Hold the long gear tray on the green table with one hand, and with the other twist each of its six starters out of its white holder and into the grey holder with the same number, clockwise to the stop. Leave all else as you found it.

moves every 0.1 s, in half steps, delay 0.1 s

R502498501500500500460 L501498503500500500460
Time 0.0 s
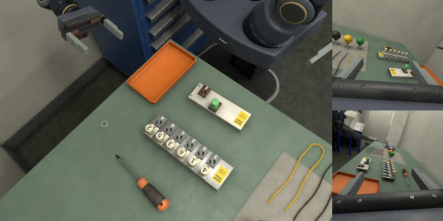C565 R450640367573507432438463431110e445590459 L586641334419511443442474577110e613560364

R503498495504502502460 L495500497498502499460
R507500488508506502460 L485504490499506497460
R511500474515510501500 L473508479499510493500
R515500463521514502460 L463508471498514490460
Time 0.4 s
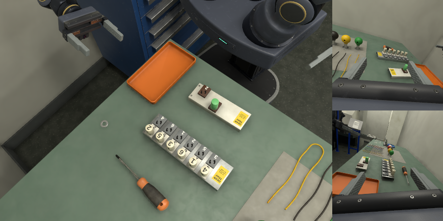C565 R451640365571510430437465431097e446589458 L583642332417512445444476579087e612560364

R517498455522518505460 L452506466498518487460
R520498449524524506460 L446506460496520486460
R521498448526528507465 L443504458497520485460
R520500449524528506500 L444504457497520485463
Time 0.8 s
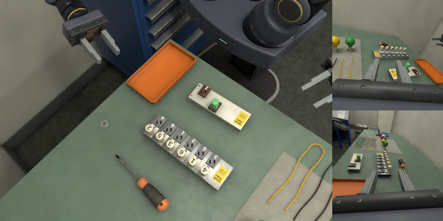C565 R454640355559525424428475436040e451582455 L573644324412519457454482587030e608558364

R520500449521530507500 L444502457497520485500
R519502451519534508500 L444502457497520485500
R520500454517536507500 L442502456497522485500
R518502457515536506500 L444504457497522485500
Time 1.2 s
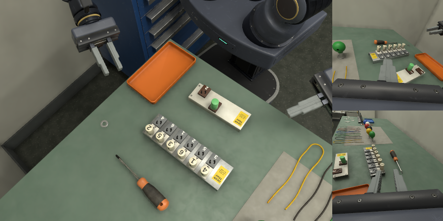C565 R458641344540539417416480450026e459574452 L560645314409528470466489593000e606557364

R517502459513536505500 L444508457497522485500
R517504464511536501500 L446510458497520485500
R517506464509536500500 L445514455496522486500
R515508467509534500500 L446516458496522486500
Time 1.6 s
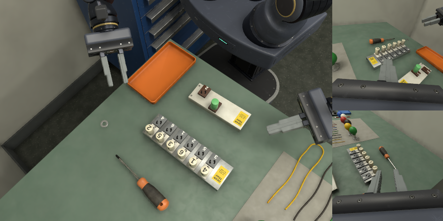C565 R462642335516548414406482472026e466569449 L548647304409537485481494598000e606560359

R514512473508528502500e473526495 L452518463497520489500
R513508484506522501500e436552509 L458518469496518491500e504530454
R506504489504520497500e433560512 L464518474498516492500
R509502487504522497500e459546492 L463522471497518494500
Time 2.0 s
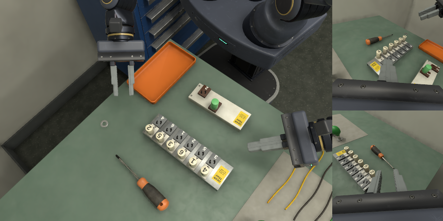C565 R465644329500553415402483490026e461574448 L538651296410544497496497600000e606566349

R511506479504528497500e486530470 L459528467497520494500
R516510474505532496500 L460530468497518494500
R518516475506536494500 L466526475497516494500
R518520478506536492500 L476518485497512496500
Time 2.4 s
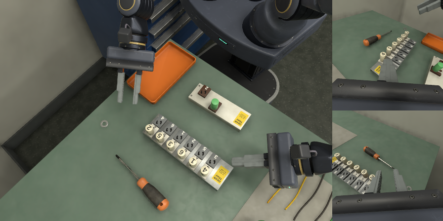C565 R467647324484556419401487510026e456581443 L530657289413548509509499600000e604574338

R519522476506536492500 L485512490497508496500
R520524479507536490500 L491506495
R521526482507534488500
R521528482507534488500 L501498503
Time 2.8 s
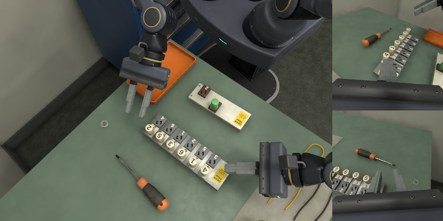C565 R472652319468562428407492535026e461585430 L526660287414550513515500599000e601578333

R519528481509532487500
R519526485508528489500
R516524491506524489500
R513518493505518491500
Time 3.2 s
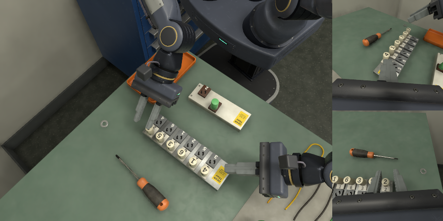C565 R476658315459569440416498555026e468589418 L527660287414550512514500599000e601578333

R509512496504512493500
R505504498
R502500501
hold
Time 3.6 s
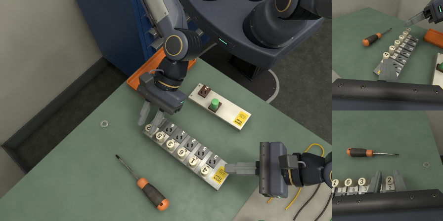C565 R477660314458572445420500561026e470592413 L527660287414550512514500599000e601578333

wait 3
R500496504
L500496504
R500496504
hold
hold
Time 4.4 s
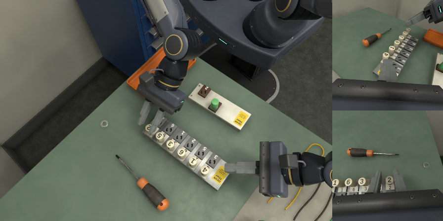C565 R477660314458572445420500560026e470592414 L527660287414550512514500599000e601577333

hold
L502512505
L502534510
L502552510
L501560507
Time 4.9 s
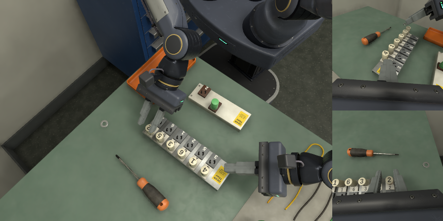C565 R477660314458572445420500560026e470591414 L527663288414550512514500599000e602579332

L500560504
L501550503
L501536503
L501526503
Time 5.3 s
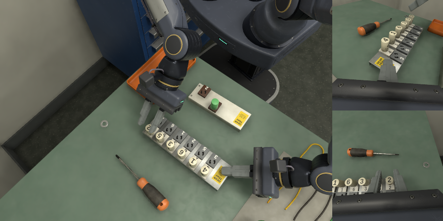C565 R477660314458572445420500560026e470591414 L527675288414550513514500599000e602587326

L504528502
L504530500500500496500
hold
hold
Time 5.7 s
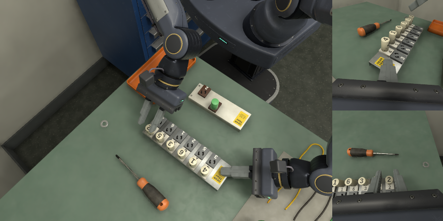C565 R477660314458572445420500560026e470592413 L526675288413547513515501599000e603589325

R499506502
R500514504
R499518506 L504526505
R500516504 L504522505
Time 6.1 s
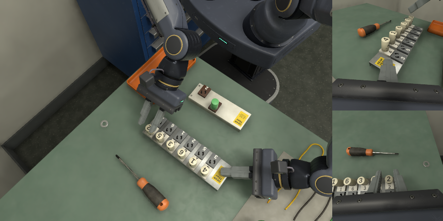C565 R477662315458572445420500560026e470592413 L526675288412546513515501599000e603589325

R501520503 L504518505
R501522503 L504516505
R499520502 L504514505
R499516502
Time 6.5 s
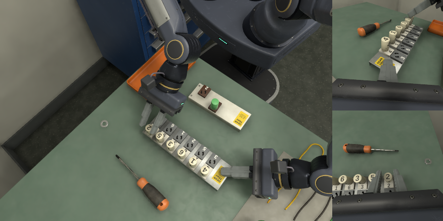C565 R477666315458572445420500560026e470594412 L526675288413547513515501599000e603588325

hold
hold
hold
R502498501500500500473
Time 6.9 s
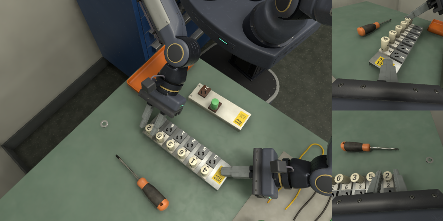C565 R477668315458572445420500560026e470595412 L526675288413548513515501599000e603588325

hold
hold
R499500502
hold
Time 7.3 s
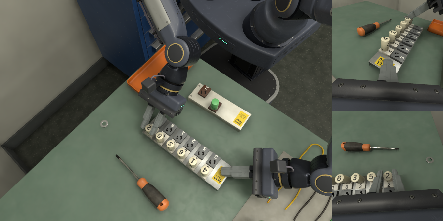C565 R477668315458572445420500560020e470595412 L526675288413548513515501599000e603588326

hold
R499500502500492500500
R502500501500476500500
R502500501500464500500
R502500501500458500500
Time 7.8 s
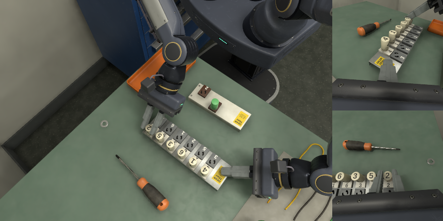C565 R477668315462572442416500554019e468594414 L526675288413548513515501599000e603588325

R502500501500458500500
R502500501500460500500
R502500501500460500500
R502500501500460500500
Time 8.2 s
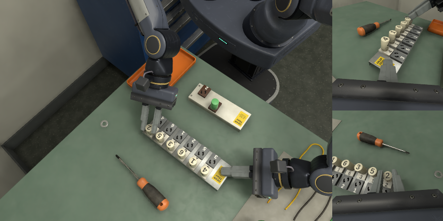C565 R478668315482572433404500526019e460595421 L526675288413548513515501599000e603588325

R502500501500460500500
R502500501500460500500
R502500501500460500500 L504514502
R504500502500460500500
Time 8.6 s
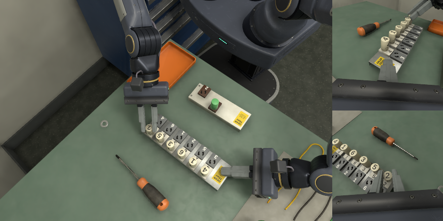C565 R478668315502572431400500497019e453600426 L526675288413548513515501599000e603588325

R504500502500460500500
R502500501500460500500
R502500501500466500500
R502500501498478499500
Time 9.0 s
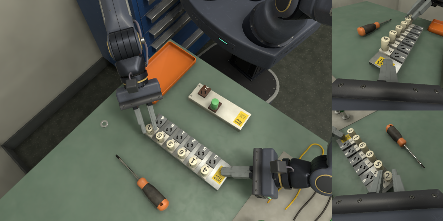C565 R479668315522572434405500469019e446613428 L526675288413548513515501599000e603588325

R501496503
R499490502499500502500
R500486500 L503516504
R502492501500502500500
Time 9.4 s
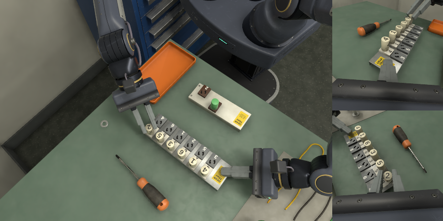C565 R479667315528572436408500460019e445618429 L526675288413548513515501599000e603588325

hold
R499500502
hold
R502492501
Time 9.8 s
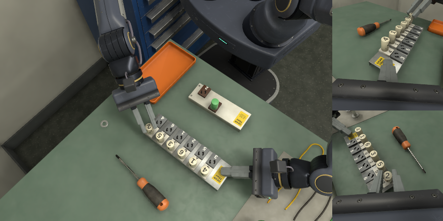C565 R479667315527572436408500461019e445617429 L526675288413548513515501599000e603588325

R502480501
R504464500
R513448498
R533448488
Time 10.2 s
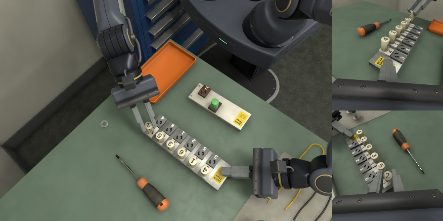C565 R479663315528572436408500461019e446615429 L526675288413548513515501599000e603588325

R559466479500502500500
R578488473
R583502471
R578518473
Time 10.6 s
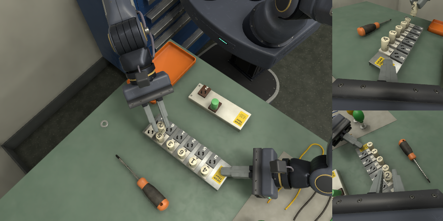C565 R490655311527572436408500461019e451609423 L526675288413548513515501599000e603588325

R571528477
R552536482500502500500
R530540491
R513534498
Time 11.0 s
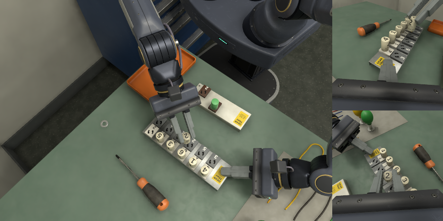C565 R505661306527572436408500462019e459609415 L526675288413548513515501599000e603588325

R504524502
R501512503
hold
hold
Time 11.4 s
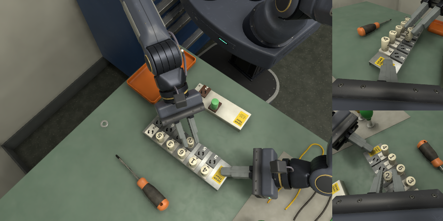C565 R507667305526572436407500462019e459611413 L526675288413548513515501599000e603588325

hold
R499500502
R499504502
R499508502
R499508502
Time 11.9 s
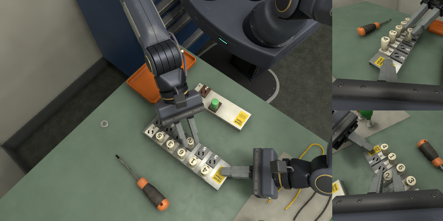C565 R506667305526572436407500462019e459611413 L526675288413548513515501599000e603588325

R501506503
hold
hold
R499500502502516501500
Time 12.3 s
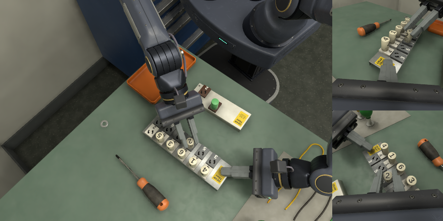C565 R506668305526572435407500462019e459611413 L526675288413548513515501599000e603588325

R499500502502532501500e529452493
R497500501502540501500
R497500501500540500500
R499500502500538500500
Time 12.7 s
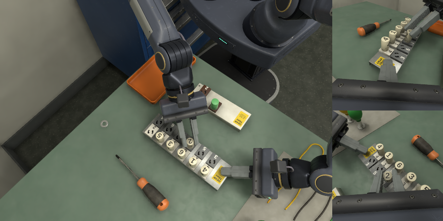C565 R506668305514572432402500480019e464603412 L526675288413548513515501599000e603588325

R499500502500540500500
R498500504500542500500
R498500504500540500500
R498500504501540498500
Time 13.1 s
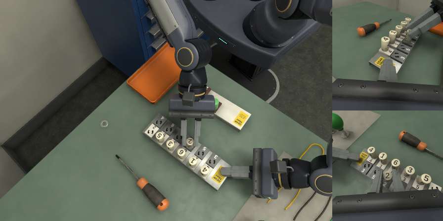C565 R506668305493572431400500509019e474595408 L526675288413548513515501599000e603588325

R498500504501540498500
R498498504500540500500
R498498504500540500500
R498498504500538500500
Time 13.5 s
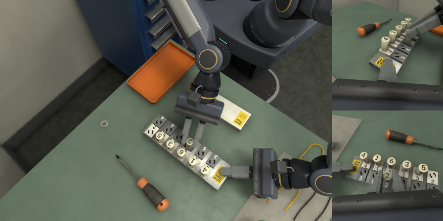C565 R505668305474572436407500538019e484594404 L526675288413548513515501599000e603588325

R498498504500538500500
R498498504500530500500
R501498503500520500500
R501496503
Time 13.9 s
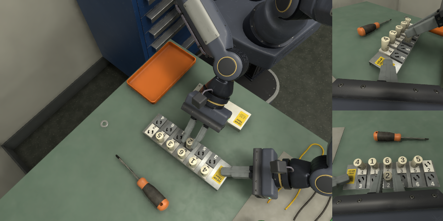C565 R505668305458572445421500561019e492595399 L526675288413548513515501599000e603588325

hold
R499494502
hold
hold
R501498503
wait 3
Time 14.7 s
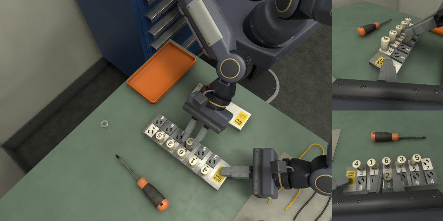C565 R505668305456572447423500564019e493596399 L526675288413548513515501599000e603588325

hold
hold
hold
hold
R499498502500500500510
R499498502500500500507
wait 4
